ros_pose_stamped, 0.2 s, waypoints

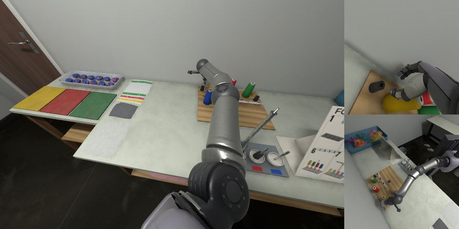R 432 -728 83, -10 -19 -98, 24 -96 16, 34, tips 12 16 104, 20 63 106, 5 63 105, -8 34 56. Base. Head -45 49. Camera 105 -58 535, 46 -47 -75, -71 -70 0
pose: {position: {x: 0.4317, y: -0.7277, z: 0.0832}, orientation: {x: 0.987, y: 0.118, z: -0.059, w: 0.088}}
gripper: {position: 0.0338}
thumb: {thumb_x: 0.0124, thumb_y: 0.0165, thumb_z: 0.1042}
index: {index_x: 0.0197, index_y: 0.0629, index_z: 0.1057}
middle: {middle_x: 0.0053, middle_y: 0.0628, middle_z: 0.1054}
ring: {ring_x: -0.0082, ring_y: 0.0336, ring_z: 0.0556}
base: {forward: 0.0000, left: 0.0000, turn_left: 0.000}
head: {pan: -0.791, tilt: 0.849}

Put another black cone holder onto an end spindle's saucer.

pose: {position: {x: 0.4370, y: -0.7231, z: 0.0720}, orientation: {x: 0.987, y: 0.118, z: -0.059, w: 0.089}}
gripper: {position: 0.0341}
thumb: {thumb_x: 0.0125, thumb_y: 0.0162, thumb_z: 0.1042}
index: {index_x: 0.0197, index_y: 0.0631, index_z: 0.1057}
middle: {middle_x: 0.0052, middle_y: 0.0626, middle_z: 0.1047}
ring: {ring_x: -0.0082, ring_y: 0.0336, ring_z: 0.0557}
